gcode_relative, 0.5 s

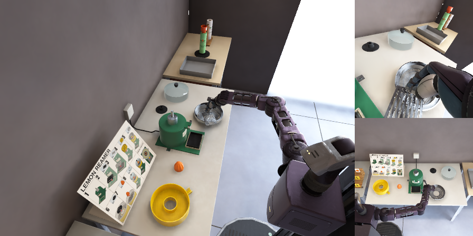R 508 -550 873, 29 26 -92, 35 -92 -15, 0, tips 12 34 104, 20 42 105, 5 45 105, -8 36 47, -18 35 42. Base. Camera 320 437 1823, 26 -65 -72, -93 -36 -2

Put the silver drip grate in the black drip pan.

G91 G1 X-0.1 Y-0.2 Z-0.2 A0.0 B0.0 C0.0 S0.1
M100 (base) -7.8 84.1 0.0
